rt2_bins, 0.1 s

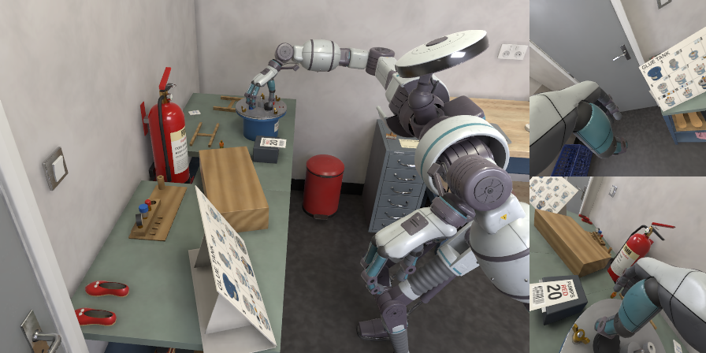R 590 -636 205, 12 9 -99, 84 52 15, 68, tips 40 11 153, 34 98 154, 9 99 155. L 416 595 382, 0 0 -100, -97 -26 0, 40, tips 21 -27 153, 30 -88 155, 6 -88 154. Base. Camera 722 1152 1006, -8 -83 -56, -100 7 3

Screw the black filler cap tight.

0 126 121 128 128 128 128 134 126 129 128 128 128 128 128 128 128 128 128 128 128 128 128 168 128 128 128 128 128 128 128 128 128 128 128 128
